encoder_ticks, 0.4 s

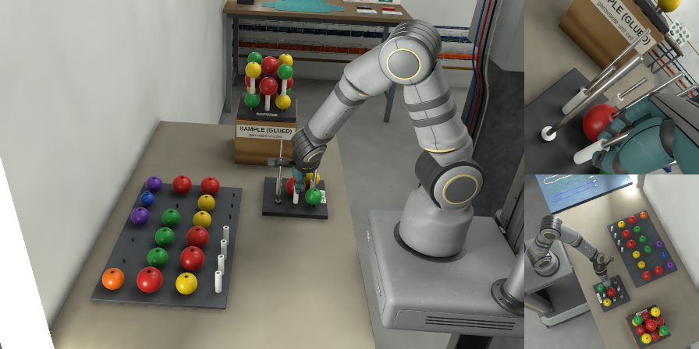R joints -8 21 -34 133 -59 29 126, 333 -230 70, 1 -2 -100, -8 -100 2, 3, tips 13 29 104, 18 49 105, 4 40 104. Torso joints 571. Base. Camera 396 811 747, 3 -85 -53, -100 -6 4
1954,2287,1667,3565,1372,2374,3477,3,13,29,104,18,49,105,4,40,104,571,0,0,2048

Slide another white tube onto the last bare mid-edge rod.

1956,2275,1668,3565,1378,2383,3463,5,13,28,104,18,51,105,4,40,104,571,0,0,2048
